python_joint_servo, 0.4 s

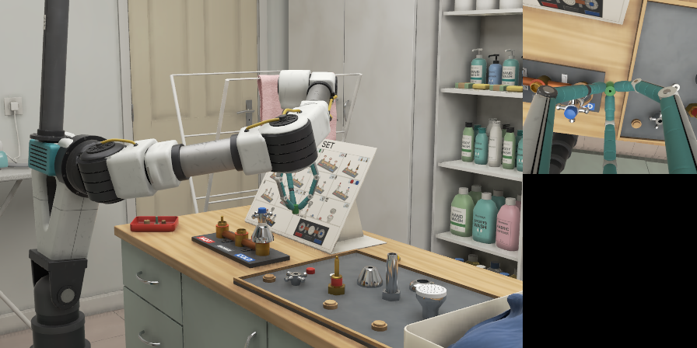R joints 111 52 -88 94 -80 103 -23, 534 -228 1025, 1 0 -100, -40 -92 0, 11, tips 0 -12 199, 11 6 199, -10 6 200. Torso joints 272. Base. Camera -575 -1607 1430, 58 79 -18, 81 -59 -1
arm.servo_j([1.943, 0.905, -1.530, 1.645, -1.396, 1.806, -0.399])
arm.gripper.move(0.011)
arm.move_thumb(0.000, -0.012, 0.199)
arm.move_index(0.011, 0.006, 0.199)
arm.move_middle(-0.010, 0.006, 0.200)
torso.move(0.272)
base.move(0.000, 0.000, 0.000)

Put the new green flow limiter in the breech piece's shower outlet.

arm.servo_j([1.930, 0.680, -1.510, 1.741, -1.341, 1.752, -0.076])
arm.gripper.move(0.000)
arm.move_thumb(0.000, -0.004, 0.196)
arm.move_index(-0.002, -0.001, 0.194)
arm.move_middle(0.003, -0.001, 0.195)
